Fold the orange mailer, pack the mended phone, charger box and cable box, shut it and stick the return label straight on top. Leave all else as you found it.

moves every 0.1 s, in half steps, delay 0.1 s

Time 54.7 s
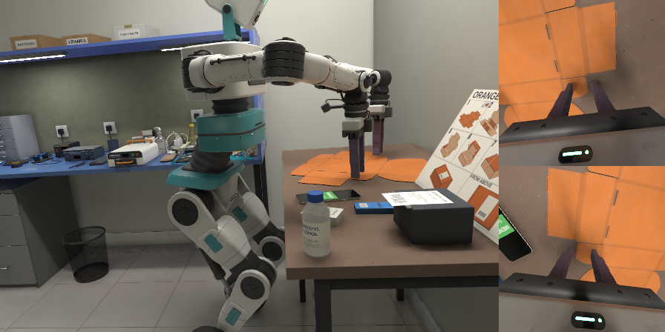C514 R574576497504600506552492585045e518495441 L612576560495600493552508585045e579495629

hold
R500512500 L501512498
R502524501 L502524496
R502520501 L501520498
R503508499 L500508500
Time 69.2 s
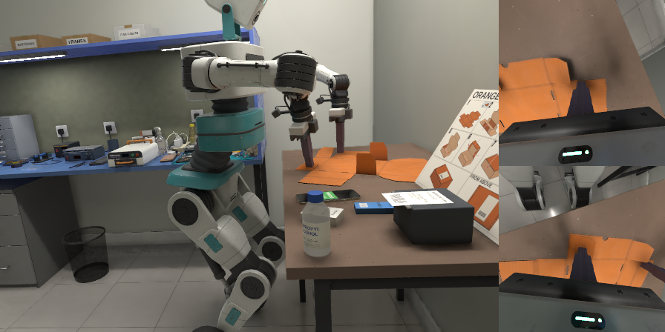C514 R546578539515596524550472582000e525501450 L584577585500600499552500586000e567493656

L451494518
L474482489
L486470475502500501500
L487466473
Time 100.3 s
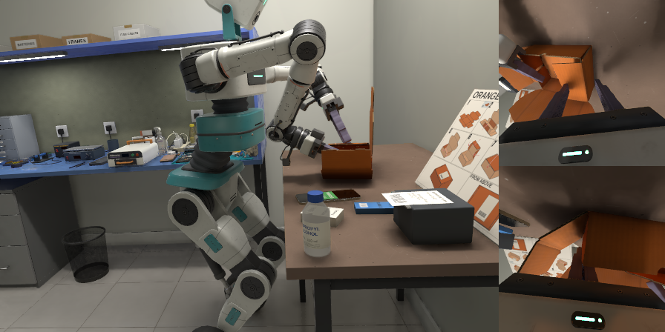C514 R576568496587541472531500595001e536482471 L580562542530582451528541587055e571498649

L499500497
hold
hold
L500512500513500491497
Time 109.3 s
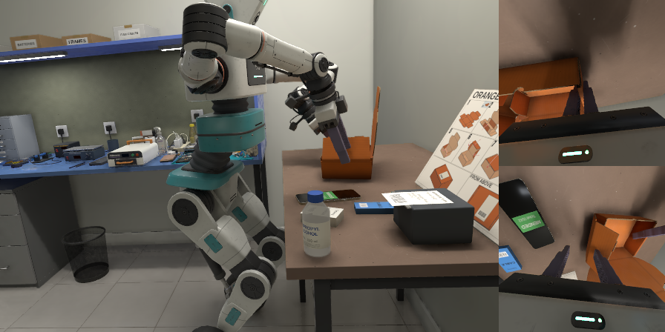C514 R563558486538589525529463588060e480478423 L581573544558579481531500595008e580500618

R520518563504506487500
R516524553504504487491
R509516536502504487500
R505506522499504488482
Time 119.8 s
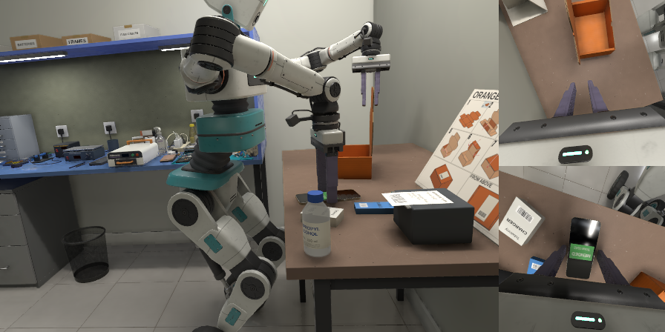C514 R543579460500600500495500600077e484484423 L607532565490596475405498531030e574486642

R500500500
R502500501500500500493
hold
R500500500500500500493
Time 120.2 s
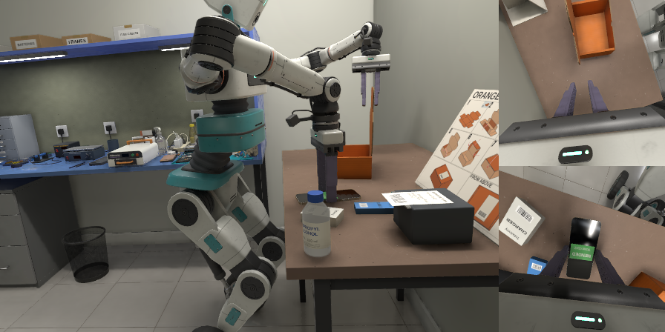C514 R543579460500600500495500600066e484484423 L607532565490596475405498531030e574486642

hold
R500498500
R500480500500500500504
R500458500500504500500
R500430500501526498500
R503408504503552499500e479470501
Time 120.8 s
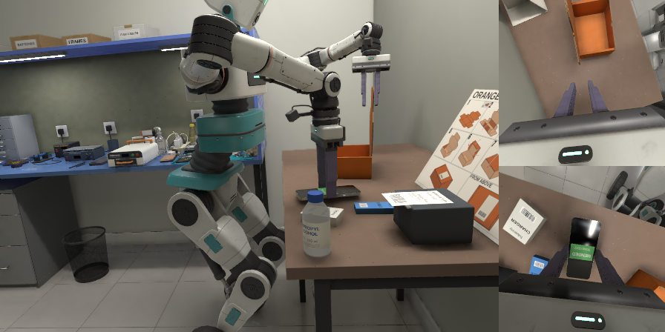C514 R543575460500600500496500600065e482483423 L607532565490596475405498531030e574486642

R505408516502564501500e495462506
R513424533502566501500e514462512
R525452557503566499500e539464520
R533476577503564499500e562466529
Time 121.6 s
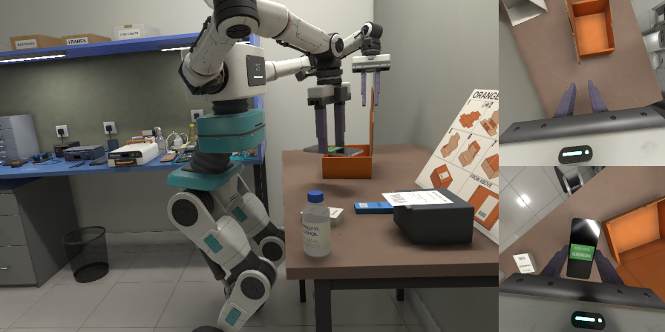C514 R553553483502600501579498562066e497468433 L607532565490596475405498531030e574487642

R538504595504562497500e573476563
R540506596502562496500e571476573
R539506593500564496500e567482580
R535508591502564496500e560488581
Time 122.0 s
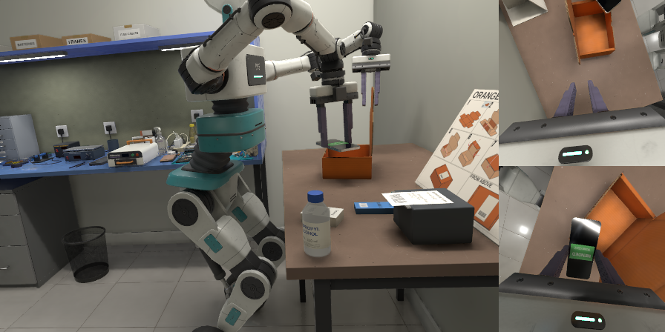C514 R561554504504600500598496519066e514463447 L607532565490596475405498531030e574486642

R531512580502558496500e550492574
R525518562501550498500e539498564
R515514537501530498500
R506504514501512498500
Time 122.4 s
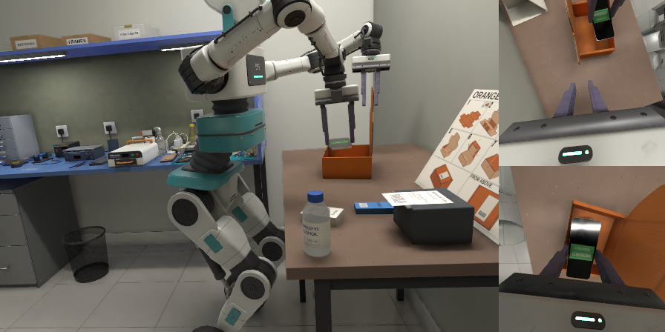C514 R568557522505600498597494475066e526461465 L607532565490596475405498531030e574486642

hold
hold
hold
R505534498
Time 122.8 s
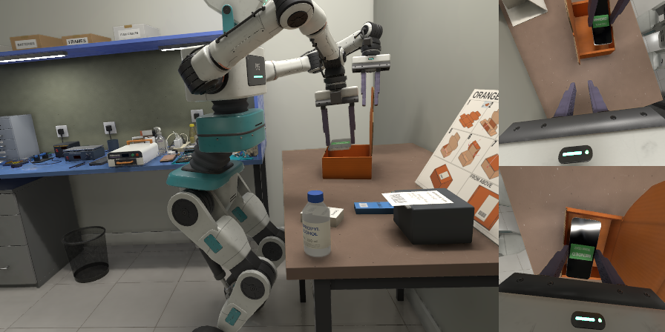C514 R569557523506600498595494470066e527461466 L607532565490596475405498531030e574486642

R511570496
R512582495
R511574496
R507552499
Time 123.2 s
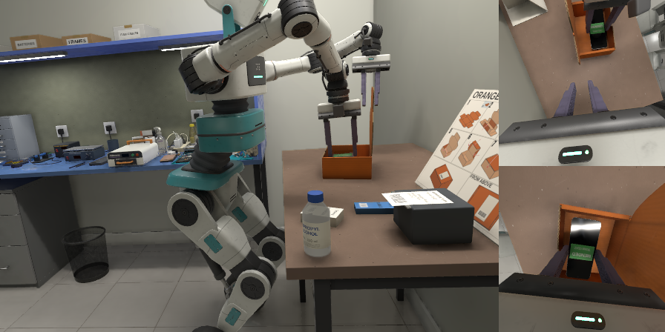C514 R571570523505600498595494470066e531468468 L607532565490596475405498531030e574486642

R503528499500500500510
R501510498500500500509
hold
hold
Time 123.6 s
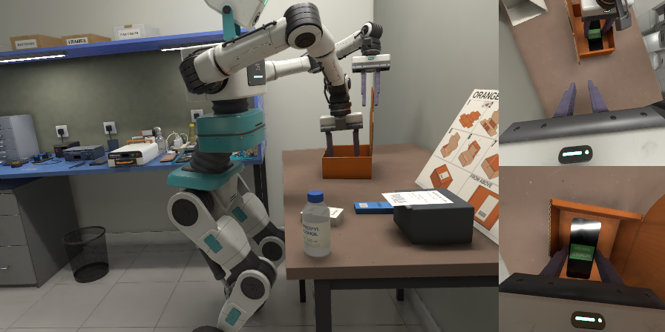C514 R572578522506600498595494470073e533473468 L607532565490596475405498531030e574486642

hold
hold
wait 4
R496466503
R494430504
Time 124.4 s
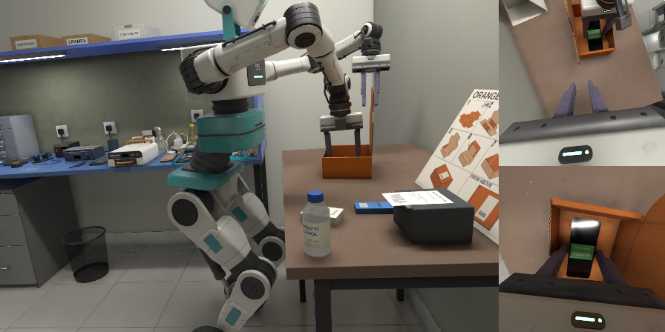C514 R571577522505600498595494470075e533473468 L607532565490596475405498531030e574486642

R493414501e477450493
R490418497500504500503
R484430474500522500500
R477444448501542503500
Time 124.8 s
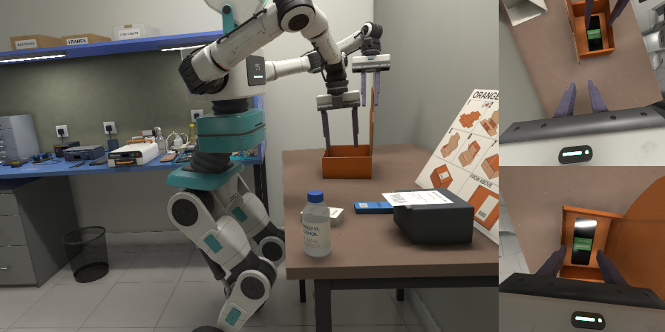C514 R569559522506600498594494466075e528463466 L607532565490596475405498531030e574487642

R467468423501548503500
R460490406501546503500
R456498400501546503500e435488434
R457500398499546502500e430490438
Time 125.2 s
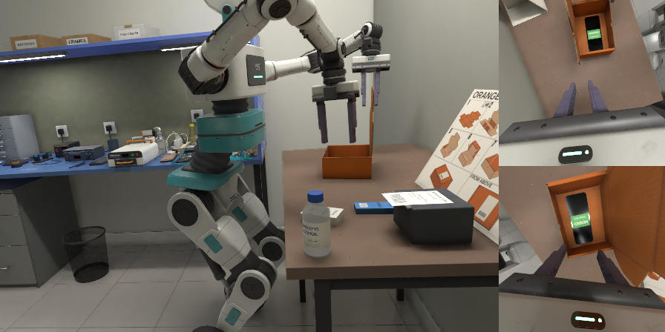C514 R562553504504600498576495436078e516458454 L607532565490596475405498531030e574487642

R460500400499544502500
R460500400501544503500e427526430
R461500398501544503500e423546426
R463502399499544502500e419552433 L500500500
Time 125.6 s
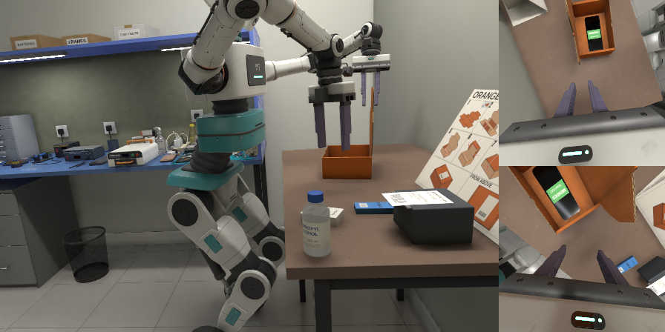C514 R553553482502600498550497413078e500459439 L607532565490596474405498531030e574487642

R463502399499544502500e419556444
R463500399499544502500e418552455
R464500397500544500500e421554465
R464500397500544500500
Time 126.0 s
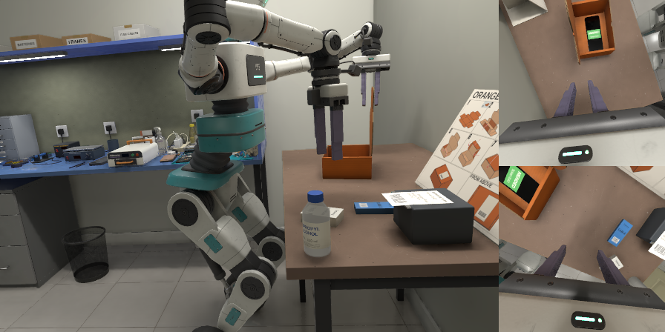C514 R544553459501600498518498402078e481471426 L607532565490596475405498531030e574486643

R464500397499546502500
R463502399499546502500
R466516403500548500500
R469534413502552501500
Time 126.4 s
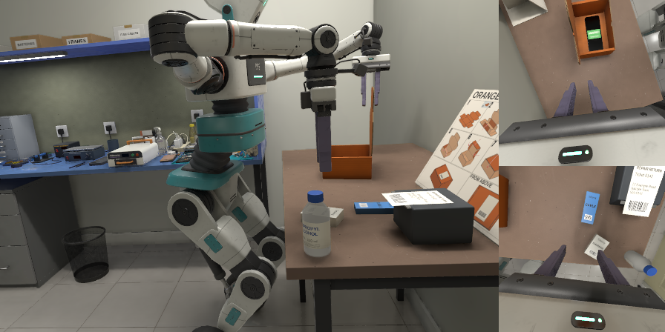C514 R536553436500600499482499402078e464481421 L607532565490596475405498531030e574486643

R481562444500550500500
R494580477500542500500
R498558495500526500500e501518498
R501522498498510499500e501518498
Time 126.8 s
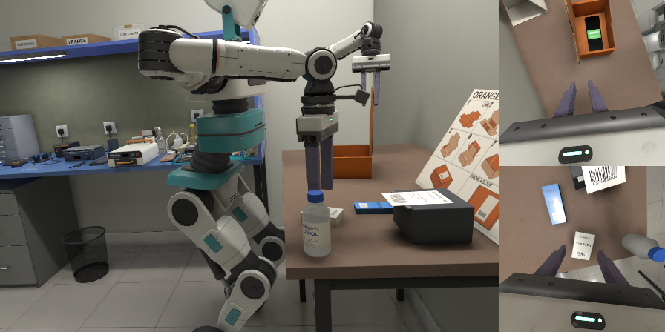C514 R532567426500600501449500414078e458487421 L607532565490596475405498531030e574486643

R500504500e500508500
hold
hold
R501500503500500500500
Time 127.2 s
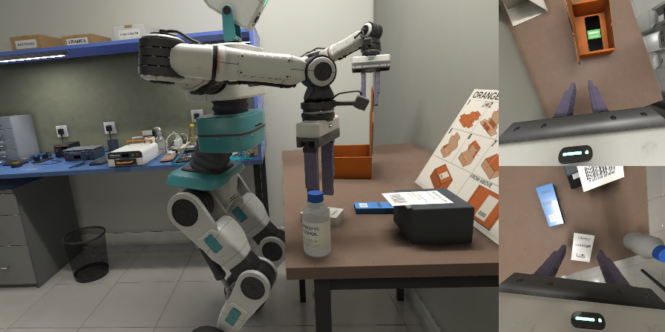C514 R533569426500600500447500415078e458489420 L607532565490596475405498531030e574487642

hold
R500500500
R498502499
R498514499
R497528501
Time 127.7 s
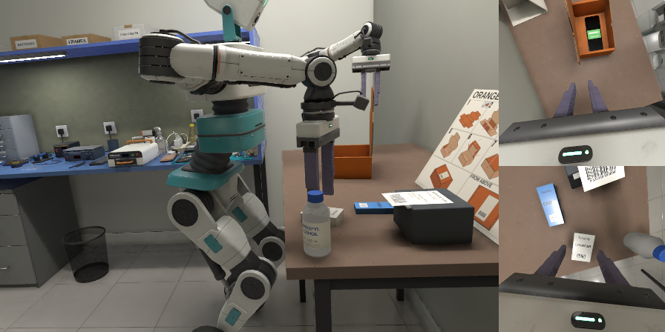C514 R533569426500600500447500415078e458489420 L607532565490596475405498531030e574487642

R499540502
R500544500500500500496
R500530500
R500512500
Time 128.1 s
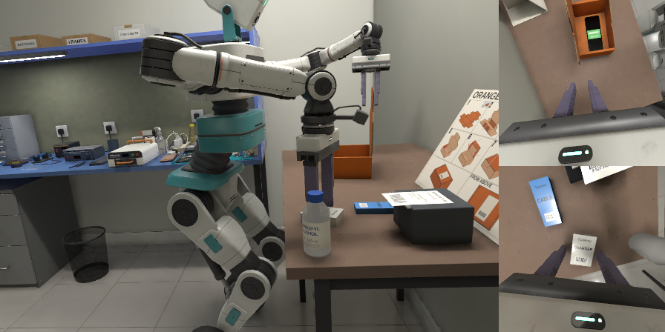C514 R532577426500600500447500415078e460491420 L607532565490596475405498531030e574487642

hold
R500500500500500500496
hold
R500500500500500500496
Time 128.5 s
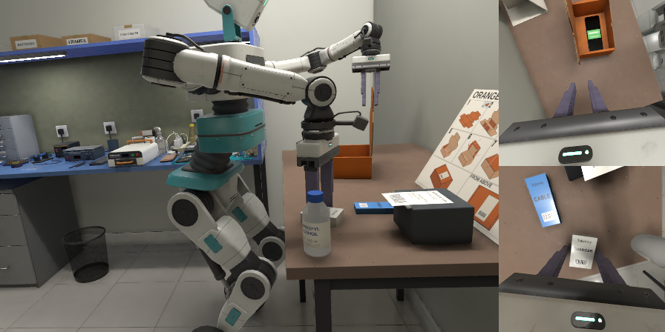C514 R532578426500600500447500415069e460491420 L607532565490596475405498531030e574487642

hold
R500500500500500500496
hold
R500500500500500500496
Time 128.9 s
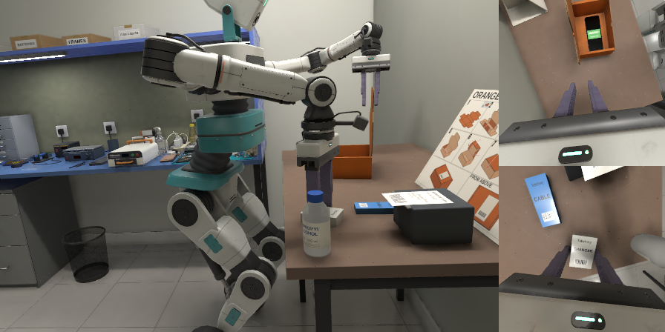C514 R532578426500600500447500415062e460491420 L607532565490596475405498531030e574487642

hold
R500500500500500500496
hold
R500500500500500500496
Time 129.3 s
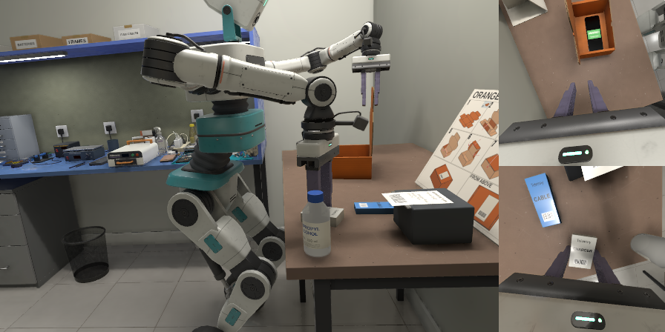C514 R532578426500600500447500415054e460491420 L607532565490596475405498531030e574487642

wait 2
R500480500500500500506
R500456500500496500500
R500426500500480500500
R502406505500462500500
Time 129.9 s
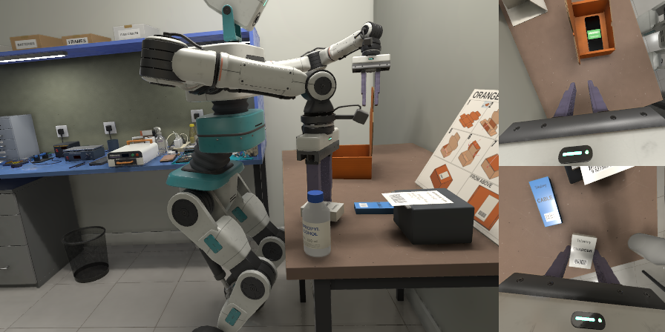C514 R532575426500600500448500415054e459490420 L607532565490596475405498531030e574487642

R510408529499450502500
R522426555497446501500
R531458580497448501500e548466502
R535484596499452502500e563464504
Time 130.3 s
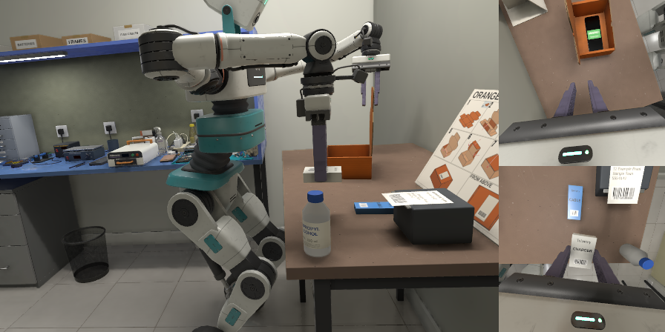C514 R535555433500600499481499402054e460487421 L607532565490596475405498531030e574487642

R537498601500454500500e567466509
R538502604501454498500
R539500602501456498500
R539500602500456500500
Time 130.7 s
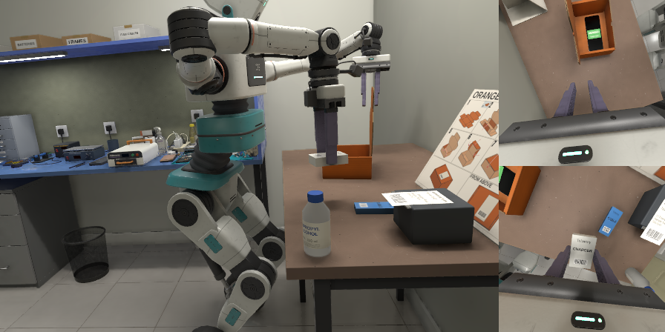C514 R543553454500600497518497402054e475479422 L607532565490596475405498531030e574487642

R537500601500454500500
R538500604501456498500
R538500604501456498500e585480545
R539500602501456498500e582482550
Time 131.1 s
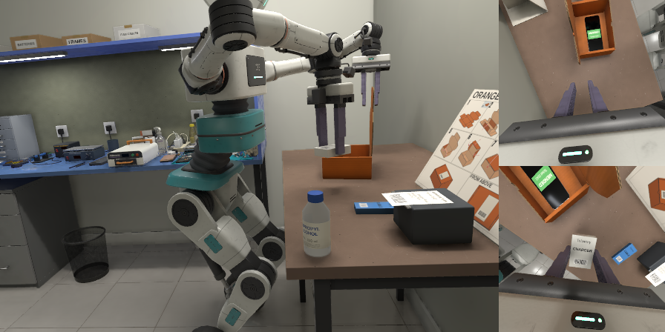C514 R551553477501600497550497414054e495475429 L607532565490596475405498531030e574487642

R538502599501456498500e582490559
R539504602501454498500e580496564
R539506602500454500500e577502570
R538508599501456498500e568506570
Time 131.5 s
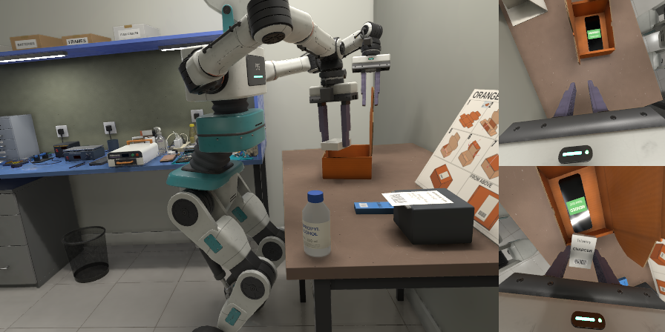C514 R559554500503600497577496436054e514472443 L607532565490596475405498531030e574486642

R536514594501456498500e559508570
R532516583501460498500
R519512552501476498500
R508504520501490498500
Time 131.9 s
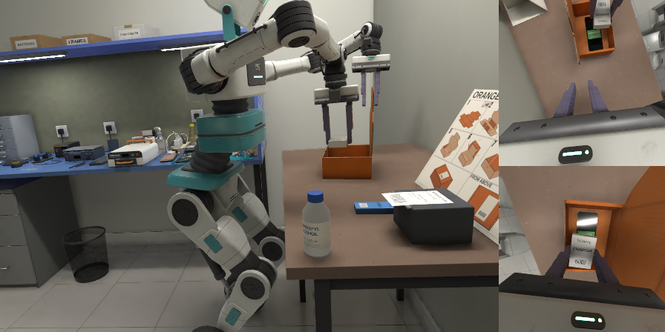C514 R566556519503600498592496462054e528474459 L607532565490596475405498531030e574486642

hold
hold
hold
R503530499
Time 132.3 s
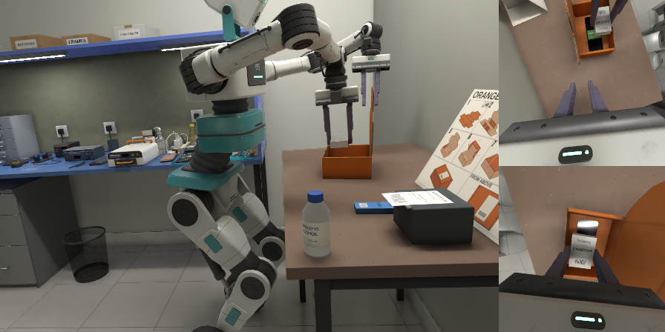C514 R568557524504600499595496469054e529474460 L607532565490596475405498531030e574486642

R505560498
R506572496
R506566496
R503548499
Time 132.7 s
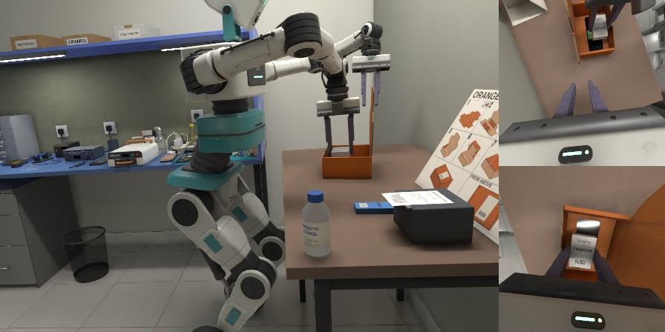C514 R569566523504600498595496469054e531480461 L607532565490596475405498531030e574487642

R500528500501500498510
R500510500501500498509
R500502500500500500500
hold
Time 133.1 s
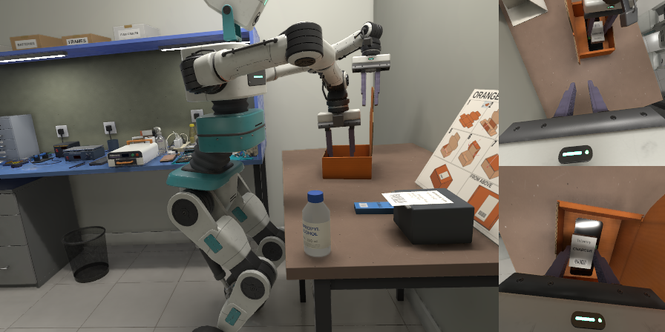C514 R570575523505600499595495469054e532484461 L607532565490596475405498531030e574486642

hold
hold
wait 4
R497470501
R495440502
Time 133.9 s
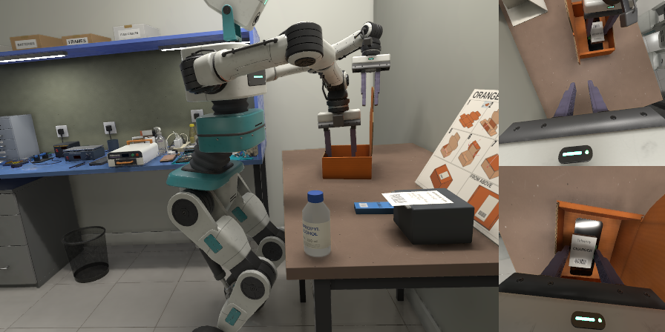C514 R569574523504600499595496469063e532484461 L607532565490596475405498531030e574487642

R492428503
R490430497500502500500
R487436478499518502500
R481446453501532503500e465464462
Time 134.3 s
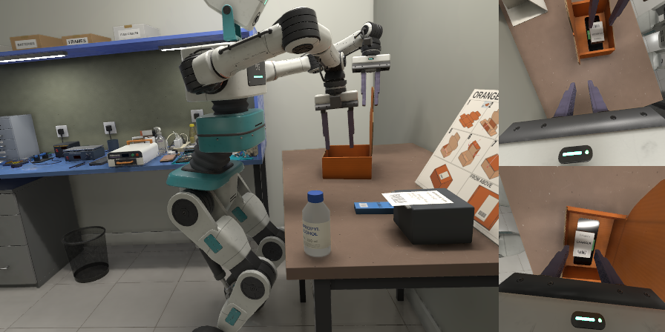C514 R568559523505600499594495467063e530477460 L607532565490596475405498531030e574487642

R473468428502538501500
R469488413502538501500
R469500406501536503500
R472502403499536502500
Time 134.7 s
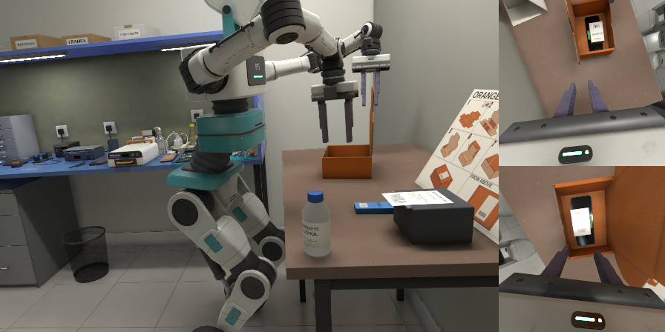C514 R562553506504600499581496442063e519472448 L607532565490596475405498531030e574486643

R481500403499536502500
R491500402499536502500e440504454
R501500400499536502500e444504463
R507500401499534502500e453510470
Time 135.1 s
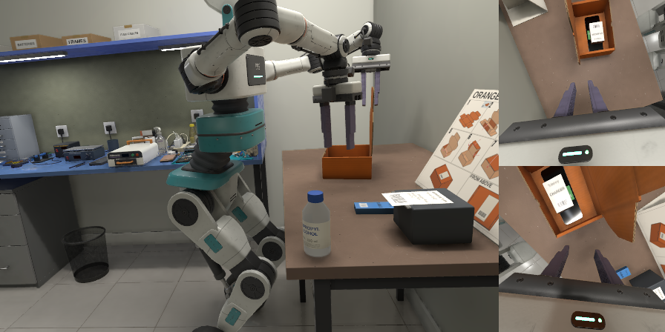C514 R558553484502600498562497421063e505473435 L607532565490596475405498531030e574486643

R511500402501534503500e459512475
R511500402499534502500e463510479
R511500402500534500500e467512481
R511500401500536500500e470508485
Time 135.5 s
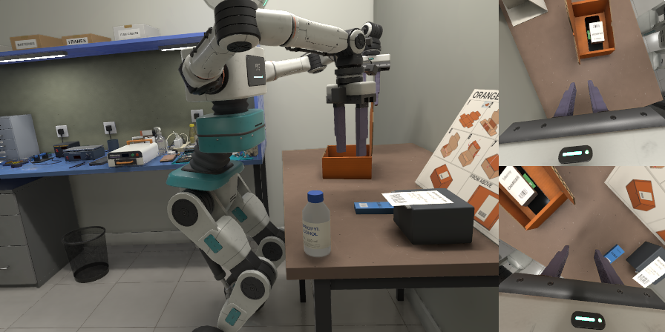C514 R560553462501600499539499408063e495476429 L607532565490596475405498531030e574487642

R511502401500536500500
R511506405500536500500
R510524413500540500500
R507548428500542500500
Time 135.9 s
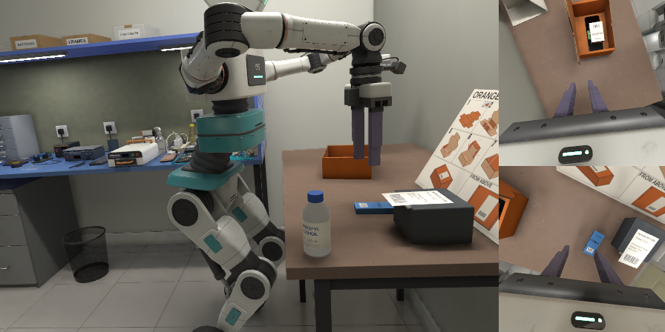C514 R563554441500600500511500401063e490478426 L607532565490596475405498531030e574487643

R505572458498540499500
R503580486498534499500
R501554498498520499500
R502522501
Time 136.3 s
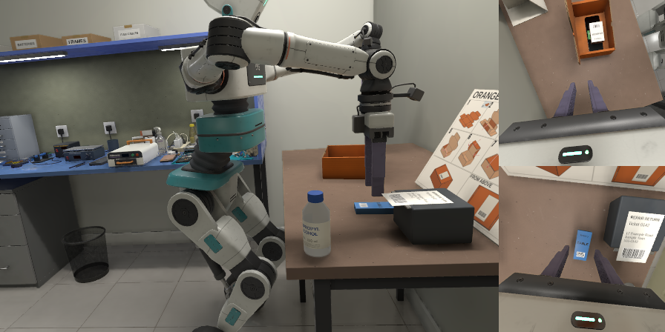C514 R563569433500600500483500401063e491484425 L607532565490596475405498531030e574486643

R501504503
R499500502500500500500
hold
hold
R500514500
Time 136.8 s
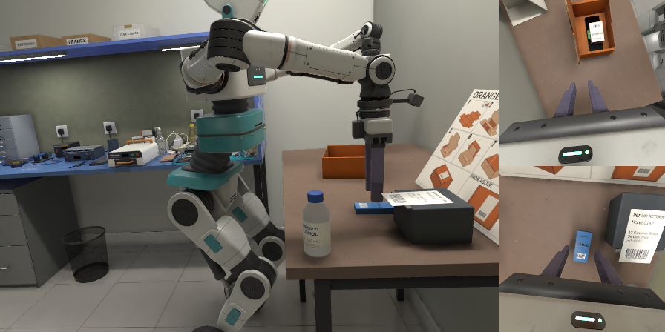C514 R563570433500600500482500402063e491485425 L607532565490596475405498531030e574486642

R500528500
R500536500
R500534500500500500496
R500522500e502504501
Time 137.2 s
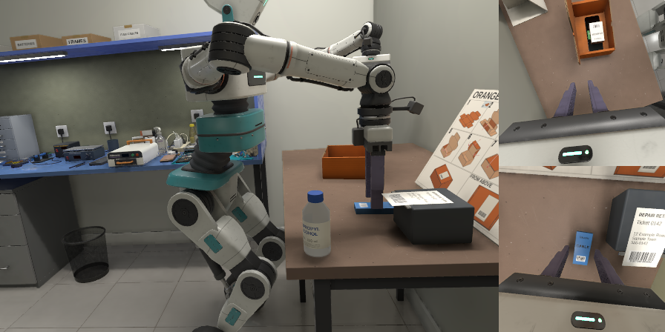C514 R564575433500600500482500402063e492487425 L607532565490596475405498531030e574486642

R500510500e504496502
R500502500501500498496
hold
R500500500500500500496
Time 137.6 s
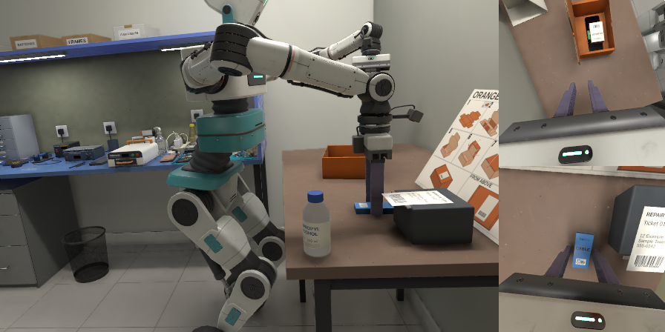C514 R563579433500600500482500402055e492488426 L607532565490596475405498531030e574486642

hold
R500500500500500500496
hold
R500500500500500500496
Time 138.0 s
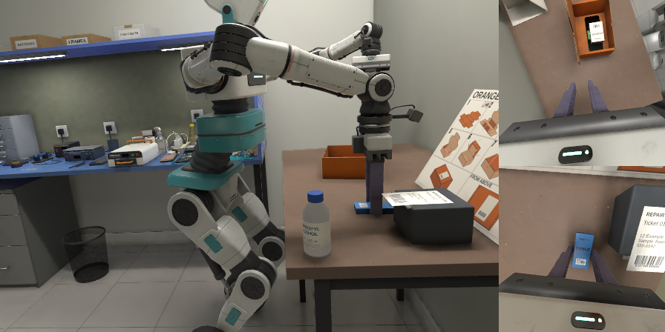C514 R563579433500600500482500402047e492488426 L607532565490596475405498531030e574486642

hold
R500500500500500500496
hold
R500500500500500500496
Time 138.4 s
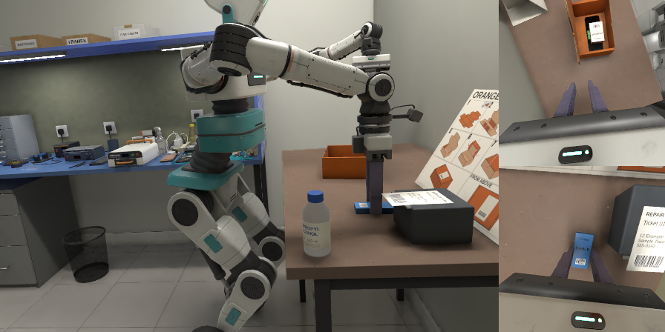C514 R563579433500600500482500402040e492488426 L607532565490596475405498531030e574486642

hold
hold
R500500500500500500506
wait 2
R500480500
R500458500500498500500
R500430500500486500500
